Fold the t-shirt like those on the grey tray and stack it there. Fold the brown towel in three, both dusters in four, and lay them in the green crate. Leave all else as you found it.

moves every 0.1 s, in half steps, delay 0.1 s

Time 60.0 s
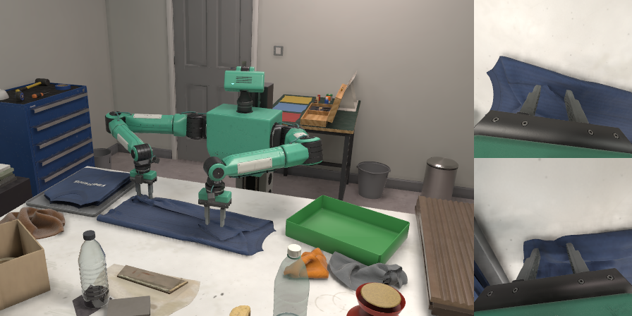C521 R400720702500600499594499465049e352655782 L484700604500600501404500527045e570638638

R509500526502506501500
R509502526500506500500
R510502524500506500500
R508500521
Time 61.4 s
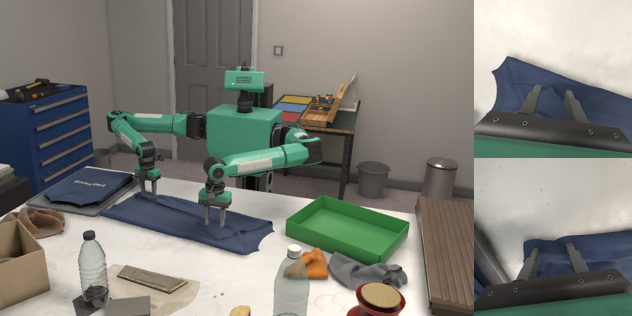C521 R402720709500600499591500459049e352656788 L483700603500600501404500527045e570638638

R502478501500504500497 L502498501500492500500
R504466499500504500500 L504498501500490500500
R509458498500506500500 L504498501500488500500
R514458496500514500500 L504498499500484500500e498492501
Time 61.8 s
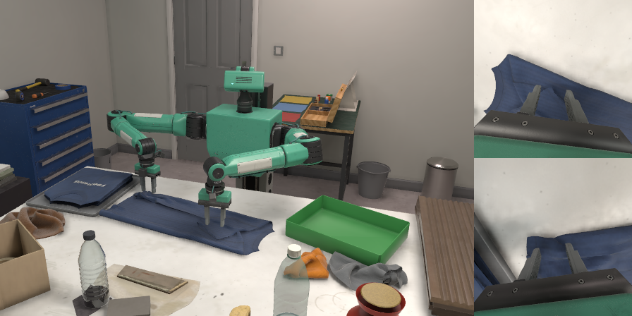C521 R403714709500600499590500456046e352655788 L484700603500600501402500520045e570638638

R522460490500520500500 L504498499500480500500
R539462482502524501500 L507498498500478500500
R557466475502526501500 L509502498500478500500
R573468466500528500500e507472412 L509500497500476500500
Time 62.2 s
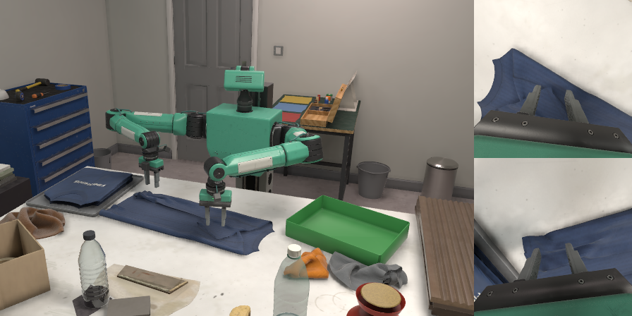C521 R411706705500600500580500440046e352651778 L484700603500600501400500504045e570636638

R582470462500528500500e516468398 L509500497500476500500
R585476459500528500500e521472394 L511498497499476502500
R585484459500530500500e530476392 L511500497500476500500
R584490463500530500500e532482399 L511498497500476500500
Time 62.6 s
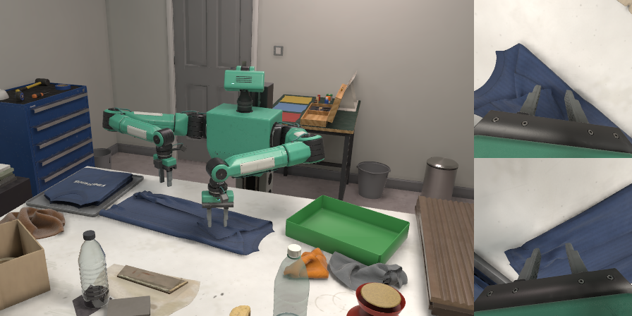C521 R429701696500600500565500424046e357644755 L486700602500600501401500485045e572636638

R579496465498528499497e538484407 L511500497500476500500
R577500465498526499500e541486412 L514500496500476500500
R577498465500526500500e547488412 L511500497500476500500
R577498465500526500500e550488417 L511500497500476500500
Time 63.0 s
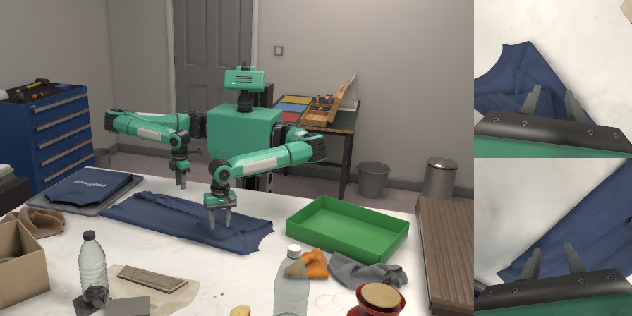C521 R447700688500600500548500412043e366640735 L489700601500600501406500466045e573635639

R580500463498526499500 L514500496500476500500
R582500464498526499500 L514498496500476500500
R582498462498526499500 L514498496500476500500
R582498462500526500500 L514500496500476500500
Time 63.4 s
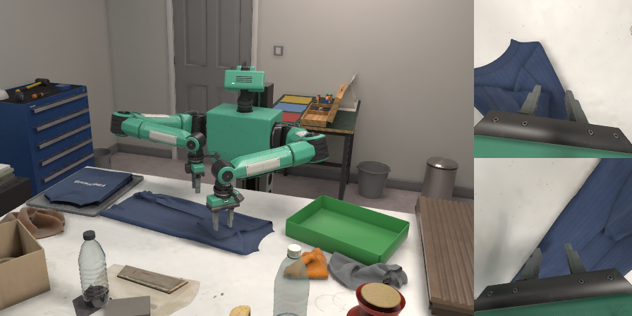C521 R464701679500600500529500404043e380638717 L492701599500600501414501450045e575635639

R582500464500526500500e572490434 L516502496500476500497
R582500464498526499500 L516502496500476500500
R582498464498526499500 L513500498500476500500
R582500464498526499500 L513500498500476500500
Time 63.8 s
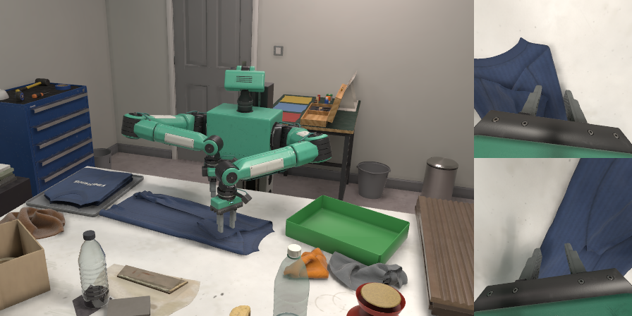C521 R483701671500600500509500400043e396636703 L495702598500600501425501434042e578635639

R580500463498526499500 L516502496498476499500
R580500463498528499500 L516502496498476499500
R577500465498526499500 L514500496500478500500
R577500465498526499500 L516502494500480500500
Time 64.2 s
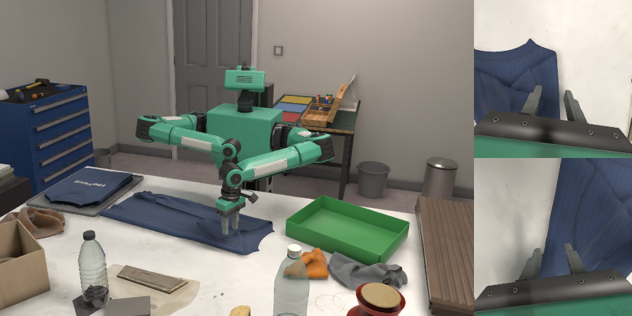C521 R501701662499600500488500401043e414636693 L498702597500600501438500422042e580635639

R575500464498526499500e580500472 L521508494500482500500
R575502466498524499500e578502475 L523512492500484500500
R575506466499520498500e580508478 L525516493500486500500
R577514465501518498500 L523520492501486498500
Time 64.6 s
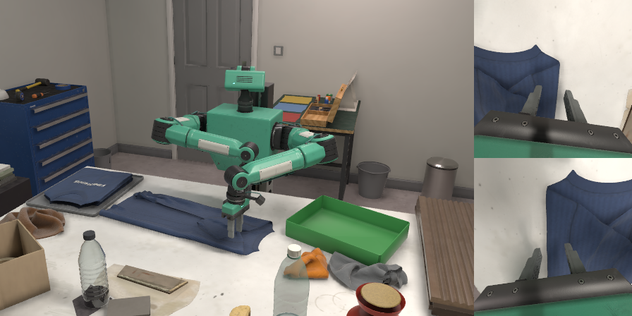C521 R518702654500600500470500405043e432636688 L503705594499600501448500414042e584636640

R575520464500516500500 L521522494501486498500
R565524471498512499500 L516522496500488500500
R548528479496512499500 L513522498500490500500
R527528487498508499500 L506522500498494499500e499510498
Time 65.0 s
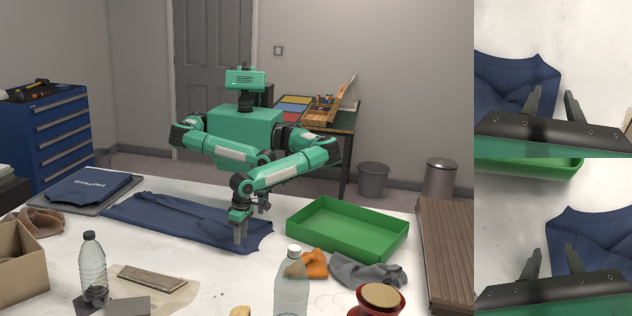C521 R534709646500600500459500409043e448641685 L508711593500600501457501410042e586639640

R512528495500504500500 L501524502e495510496
R504526499498502499500 L499524502500498500500e493512496
R501524502 L499522502
R499520502 L501516502
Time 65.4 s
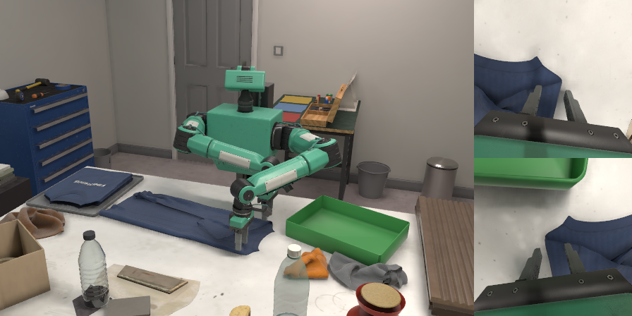C521 R535715646500600499458499409043e450644684 L508717593500600501458501409042e586640639

R499516502 L501512502
L499506502
hold
hold
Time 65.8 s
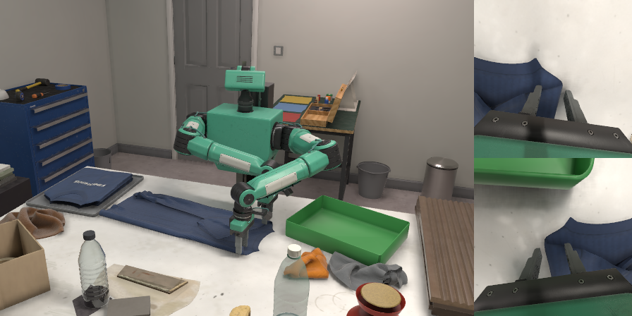C521 R535717646500600499458499409043e451646684 L508719593500600501458501409042e586641639

hold
hold
L497496503
R497498503 L497494503
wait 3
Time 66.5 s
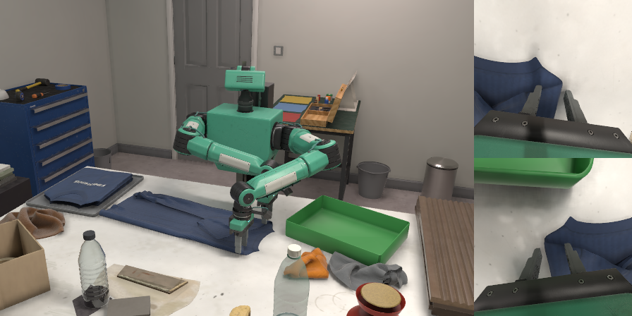C521 R535717646500600499458499409043e450645684 L508718593500600501458501409042e586641639

L499500502
R499502502 L499502502
R499504502 L499504504
R499506504 L499506504
R499506504 L499506502
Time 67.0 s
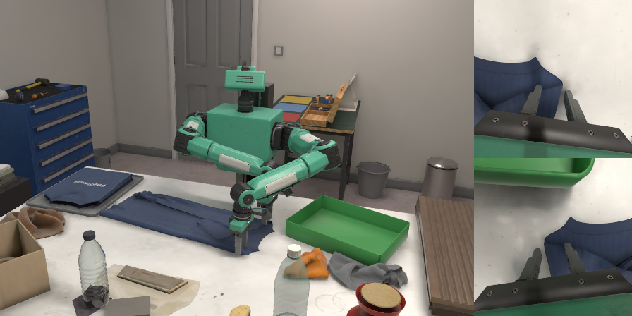C521 R535718646500600499458499409043e450646684 L508719593500600501458501409042e586642639

R498504501 L499504502
R498504501 L499504502
R499506502 L499506504
R499506504 L499506504
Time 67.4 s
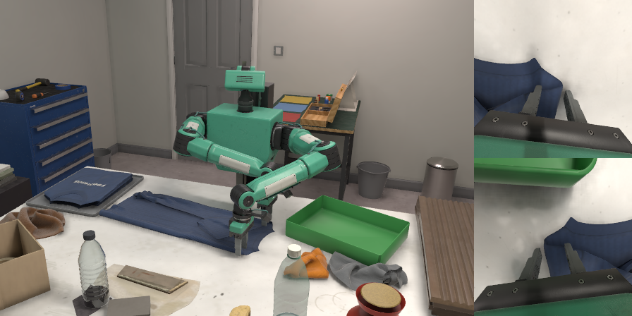C521 R535719646500600499458499409043e450647684 L508721593500600501458501409042e586643639

R499504504 L499506502
R499504502 L499506502
R499506502 L499506502
R498504499500500500494 L501506504500500500495
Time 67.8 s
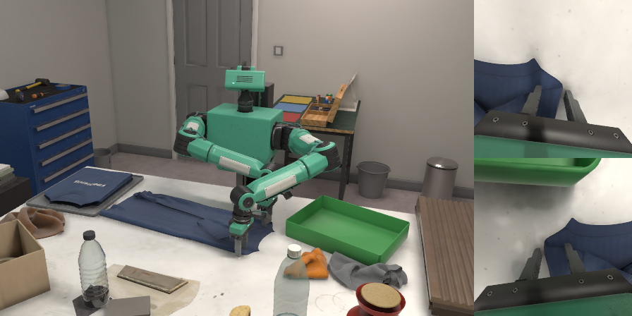C521 R535720646500600499458499409043e451648684 L508722593500600501458501409041e585643639

L500506506
R497502497501500498494 L502506507498500499495
R497502497 L502506507
R497504497500500500495 L502506507500500500494
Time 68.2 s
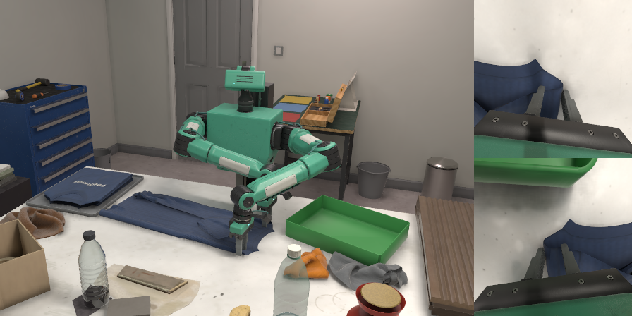C521 R534721645500600499458499409026e450648684 L508722594500600501458501409026e586643639

R497504497 L504506507
R497504497502500501495 L504506507500500500495
R497504497 L502506507
R497504497501500498494 L502506507498500499494
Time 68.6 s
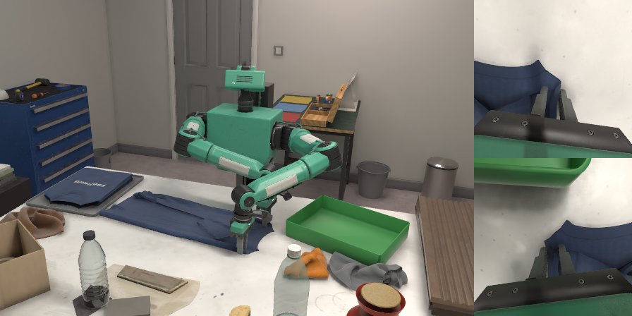C521 R534721644499600500458499409021e451648684 L508722595499600501458501409021e587643639

R495504496 L504506507
R497504497500500500495 L504506507501500498494
R497504497 L502506507
R497504497500500500497 L502506507500500500497
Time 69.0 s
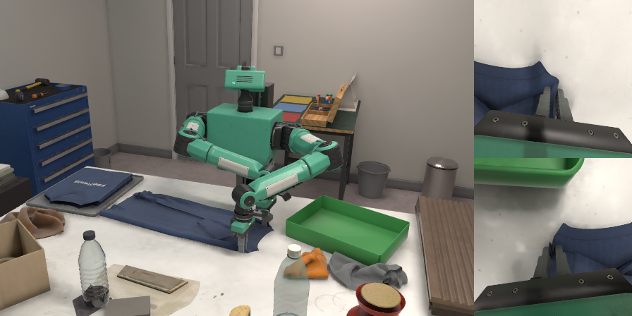C521 R533721643500600499458499409011e451648684 L509722596500600501458501409011e588643639

R495504494 L503506509
R497504497 L504506507
R497506497 L502506507
R497504497 L502506507
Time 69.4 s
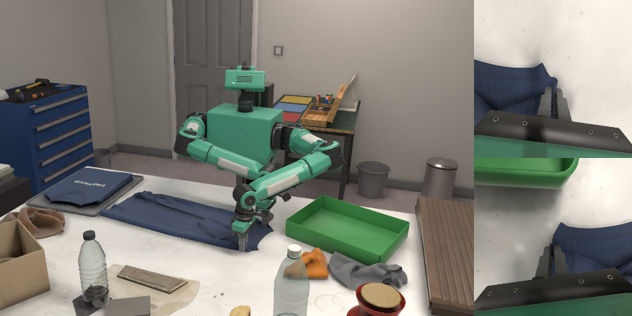C521 R533721642500600499458499409007e451649684 L509722597499600501458500409007e589643639

hold
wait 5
L501504502
R493496502499500498500 L499498504499500498500
R489488503 L494486507499500496500
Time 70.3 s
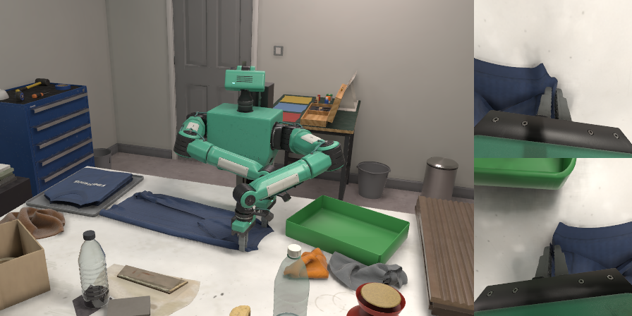C521 R533720642500600500458499409007e450648684 L510722597499600501458500409007e589643639

R483474507497500495500 L484472510497500495495
R480460513498500493500 L480460513497500495500
R472454517498500493495 L472452517497500495500
R467452519497500495500 L466450517497500495500
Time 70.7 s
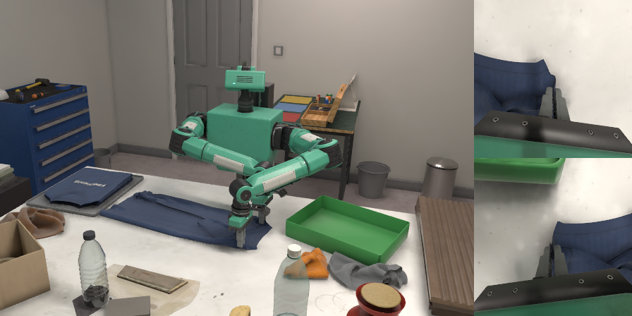C521 R529714643504600498458500409006e442644685 L506716599503600499458501409004e585638639

R461452520497500495500 L461450520497500495500
R456452522498500493500 L456450522498500493500
R453452524498500493500 L453450525498500493500
R451454525498500493500 L451452525497500495500
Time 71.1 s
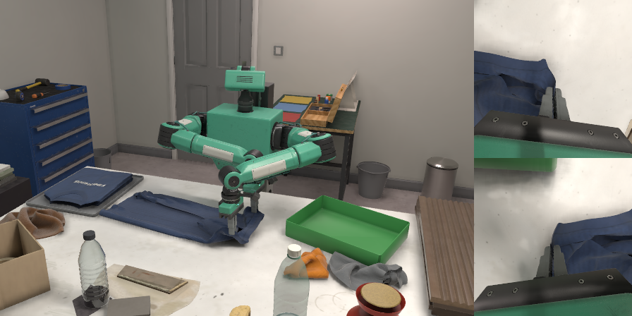C521 R520704647508600496458499409005e428638688 L497705603507600498458501409004e577632640

R450454527498500493500 L451454525497500497500
R450454527498500493500 L448454526497500495500e446474507
R450454527497500495500 L448454526497500495500e441474507
R448454526497500495500 L449454524497500495500e443478508
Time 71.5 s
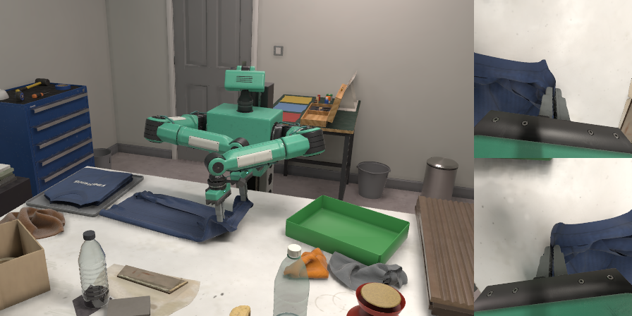C521 R509694653513599493458500409005e414634694 L486695608511599495458501409004e566626641

R451452525498500493500 L451452525497500495500e443478510
R451452525498500493500 L451450525497500495500
R451450525496500493500 L451450525497500495500
R451448525496500493500 L451450525497500495500
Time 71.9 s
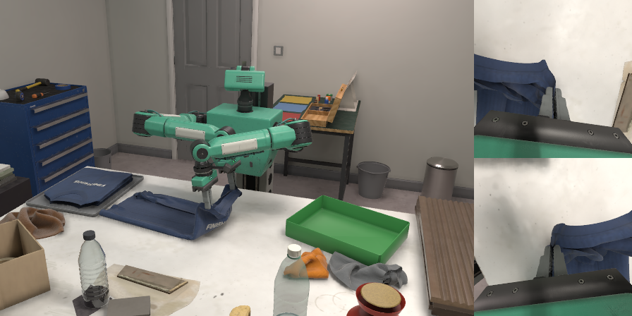C521 R498683658518598491458500409005e400630702 L475684613515599494458501409004e554621644

R453448525498500493500 L453448525497500495500
R453450525497500495500 L453448524497500495500
R453450524497500495500 L453448524497500495500
R453448524498500493500 L453448525497500495500
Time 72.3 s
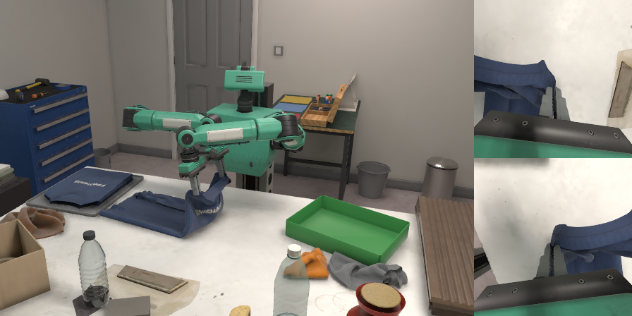C521 R487672663523596488458499409005e389628711 L464673618519598492458501409004e542616649

R455448524498500493500 L453448524497500495500
R455450524498500493500 L456450522497500495500
R458454521497500495500 L460454521497500495500
R463458518497500495500e470494539 L465458521497500495500
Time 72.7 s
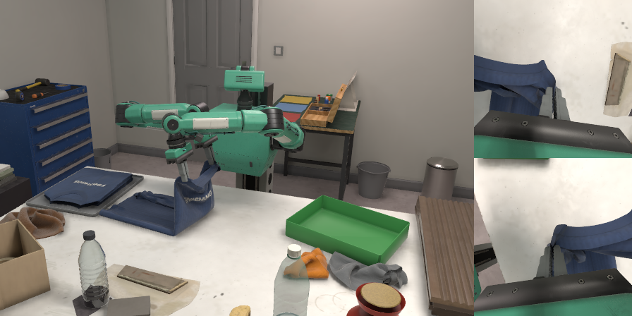C521 R476661668529595486457500410005e380627721 L454662623523597490458501409004e529613655

R470462516497500495500 L470462516497502495500
R475468515 L475468513
R482476511501500498500 L482476511499500498500
R489482507499500498500 L489482507
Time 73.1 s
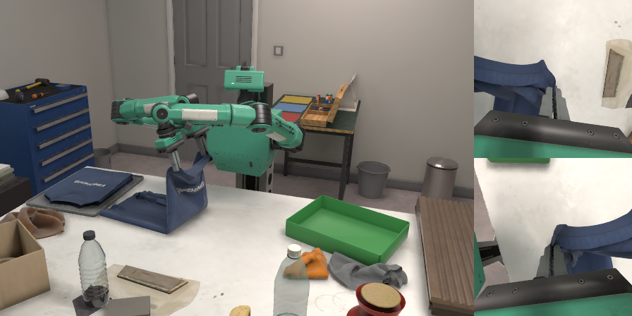C521 R469654671531594485457499410005e375626727 L447655626526596489458501409004e520612661

R497490503 L497490503
R501496502 L501496502
hold
hold
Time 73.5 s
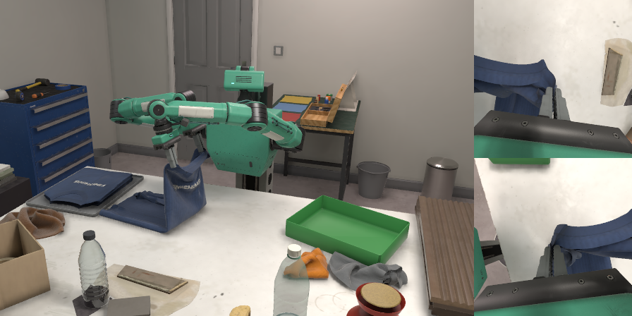C521 R468652672532593484458499409005e374626728 L445653627527596489458501409004e519612662

hold
hold
R504500501 L504498501
R506500500 L506500500
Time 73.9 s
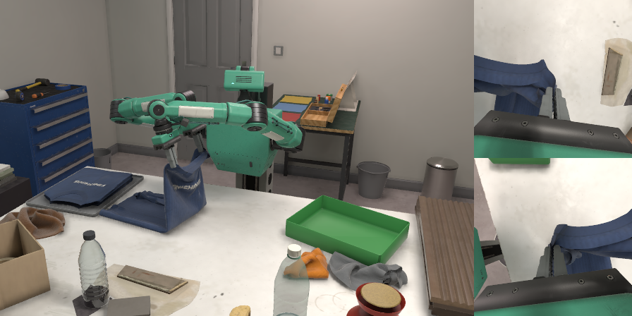C521 R468652672532593484457499409005e374626728 L445653627527596489458501409004e519612662

hold
hold
hold
hold
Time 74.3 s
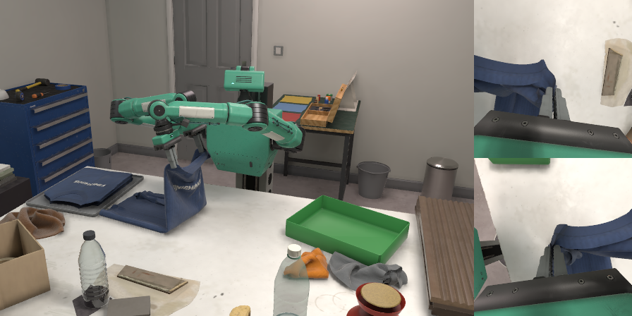C521 R468652672532593484458499409005e375626728 L446653626527596489458501409004e519612662

hold
hold
hold
hold
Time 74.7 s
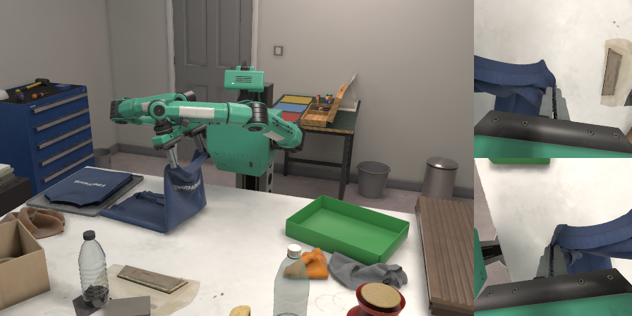C521 R468652672532593484458499409005e375626728 L446653627527596489458501409004e519612662

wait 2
R504498501 L504498501
R506498500 L508498500 B500499499
R511498499500498500500 L511498499 B500498499
R513498500 L513496498 B500496498
R515498498 L518498497500498500500 B501495497
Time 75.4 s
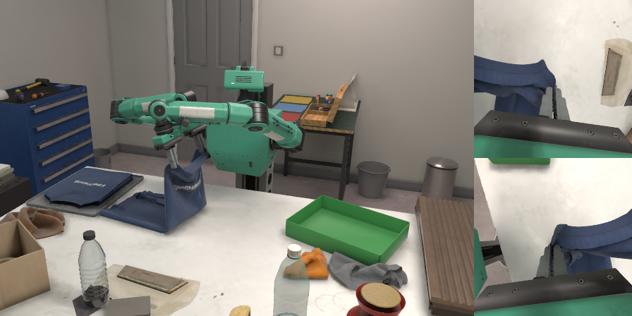C521 R469652672533593484458499409005e375626728 L446653627527596489458501409004e520611661

R516498496 L520498496 B501494497
R521498494500498500500 L523498492500498500500 B501493496
R525498493 L530498492 B501492496
R527498493500498500500 L531498493500498500500e524492490 B501492495
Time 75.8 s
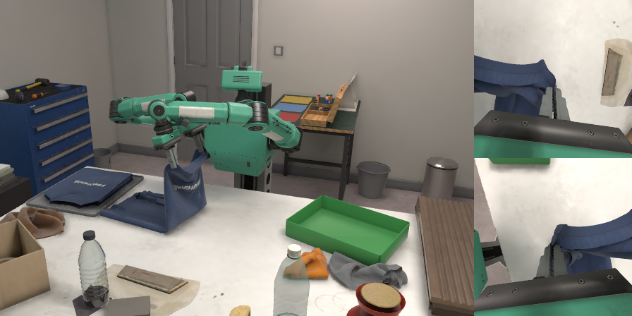C521 R468652671533593484458500409005e374625727 L446653626527596489458501409004e520610659

R530498492500498500500 L532498491500498500500 B500491494
R531498493500498500500 L536496490500496500500 B500489494
R534498491500498500500 L538496491 B501488494
R534498489500496500500 L539498489500498500500 B502487493
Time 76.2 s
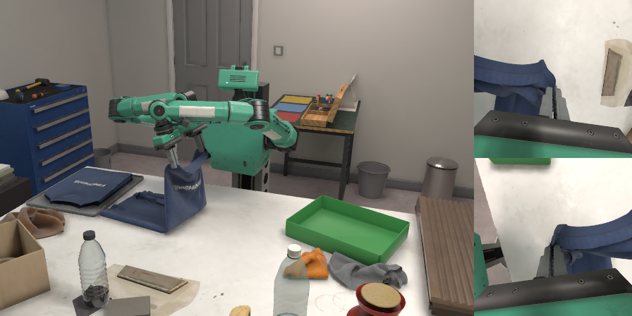C521 R469652672533593485458500409005e373624726 L446653626527596489458501409004e521608658

R537500488 L542500485500498500500 B501487492
R539500489500498500500 L546498487500496500500 B501486492
R543498490498496499500 L548496487 B501486491
R543496490498496499500e532488476 L548496487500496500500 B501485491
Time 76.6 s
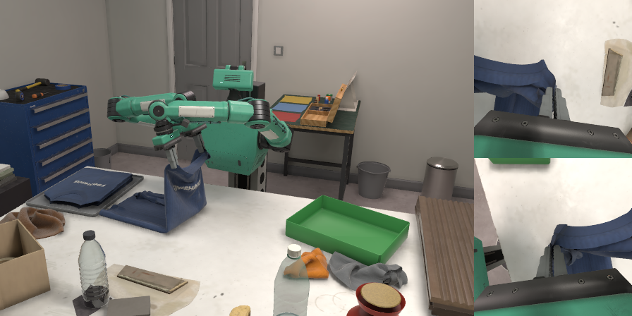C521 R469653672532593485458500409005e372623725 L446653626527596489458501409004e522607657

R544498486500496500500e535490473 L548498485500496500500 B501485491
R546498487 L551498484500496500500 B502484491
R546498487500498500500 L553498483500496500500 B502484491
R544498486498496499500 L551498484500496500500 B502483491
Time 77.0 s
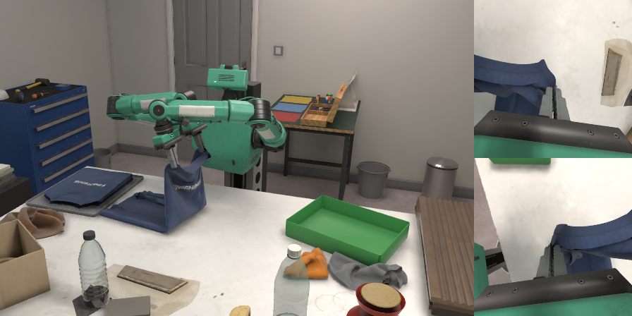C521 R469652671532593485458500409005e372620725 L446653626527596489458501409004e522607655

R546498487498496499500 L550496486500496500500 B501483491
R545498489500496500500 L552496486498496499500e543496494 B501483490
R545498489500496500500 L555498485498496499500e543496494 B501484490
R546498487500496500500 L553498484500496500500e542502492 B502484491
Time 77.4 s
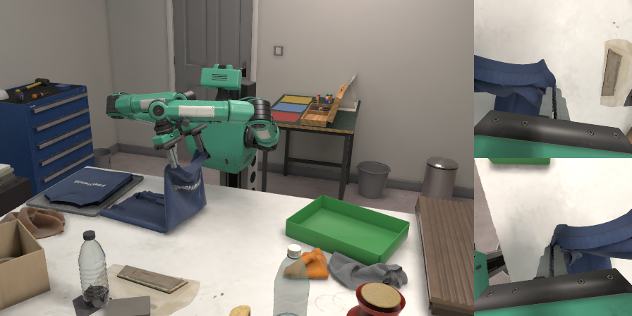C521 R468652672532593485458500409005e372619726 L446653627527596488458500409004e522606656

R546500485500496500500 L551498482e540504493 B502484491
R544500486 L549498483500496500500 B501484491
R543498490498498499500 L548498487500496500500 B501484491
R542496492498496499500 L548496487500496500500 B501484491
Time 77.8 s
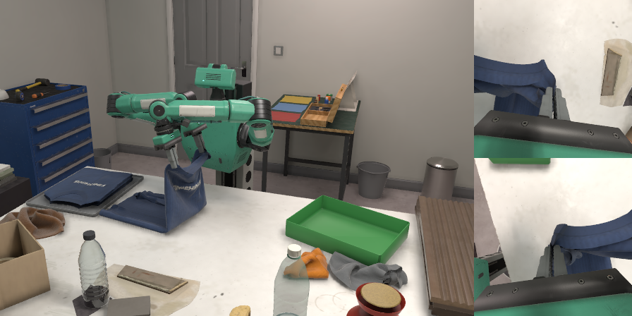C521 R469653671532593485457500410005e372619727 L446653626526596489458501409004e522606656

R541496489498496499500 L546496487500496500500 B501485491
R537498488500496500500 L544498486 B501486491
R536498490 L543498488498498499500 B502486492
R536498492500498500500 L539498489500496500500 B502487493
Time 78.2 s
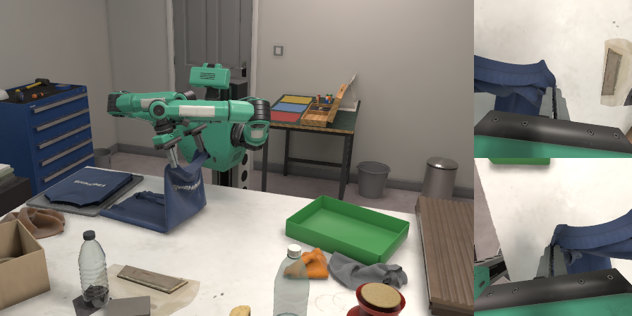C521 R469652671532593485458500409005e372618728 L446653626526596488457501410004e521608657

R531498493498498499500 L534498489500496500500 B501488493
R530498492498496499500 L534498489 B501488493
R529498494 L531496493500498500500 B501489494
R525498493 L529496494 B501490495
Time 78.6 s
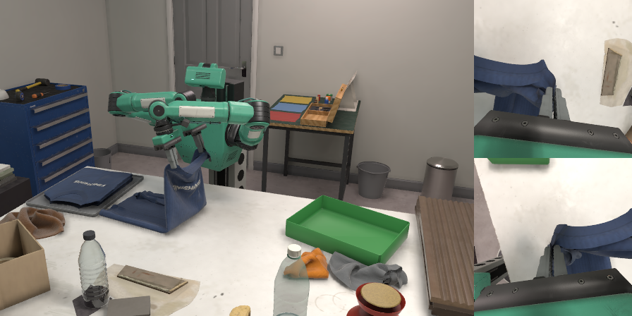C521 R468652672532593484458499409005e373618729 L446653626526596488458501409004e521609658

R523498494500498500500 L527498493500498500500e516500501 B500491495
R520498496 L523498494 B501492495
R517498499 L518496497498498499500 B501494496
R513498498 L516496496 B500495497
